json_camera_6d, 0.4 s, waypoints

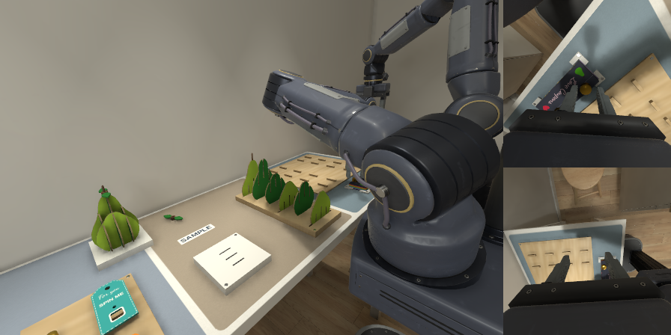R 482 -211 918, 8 94 33, 67 19 -72, 67. L 360 23 783, 8 94 32, -99 2 16, 36. Base. Camera 343, -8 -94 -32
{"right": {"position": [0.482, -0.211, 0.918], "rotation": [0.740, -0.278, 0.613, 0.668, 0.192, -0.719], "gripper": 0.067}, "left": {"position": [0.360, 0.023, 0.783], "rotation": [-0.144, 0.331, -0.933, -0.987, 0.024, 0.161], "gripper": 0.036}, "base": [0.000, 0.000, 0.000]}

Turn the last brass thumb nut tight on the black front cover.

{"right": {"position": [0.482, -0.212, 0.918], "rotation": [0.740, -0.278, 0.613, 0.668, 0.192, -0.719], "gripper": 0.067}, "left": {"position": [0.300, -0.032, 0.743], "rotation": [-0.144, 0.331, -0.933, -0.987, 0.025, 0.161], "gripper": 0.036}, "base": [0.000, 0.000, 0.000]}
